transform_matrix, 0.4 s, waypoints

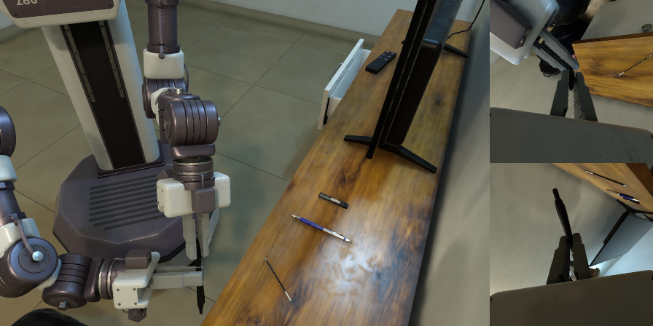R 566 158 111, 24 97 0, -80 20 -56, 8. L 546 149 136, 54 -13 -83, -18 95 -27, 10. Camera 864 140 664, -68 20 -70, 28 96 0
right matrix: 0.543 -0.805 0.240 0.566 -0.132 0.201 0.971 0.158 -0.829 -0.559 0.003 0.111; gripper: 0.008
left matrix: -0.824 -0.179 0.538 0.546 -0.293 0.947 -0.134 0.149 -0.486 -0.269 -0.832 0.136; gripper: 0.010

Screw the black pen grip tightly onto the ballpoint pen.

right matrix: 0.543 -0.805 0.239 0.566 -0.134 0.198 0.971 0.158 -0.829 -0.560 0.000 0.111; gripper: 0.000
left matrix: -0.824 -0.178 0.538 0.546 -0.293 0.947 -0.135 0.149 -0.485 -0.269 -0.832 0.137; gripper: 0.026
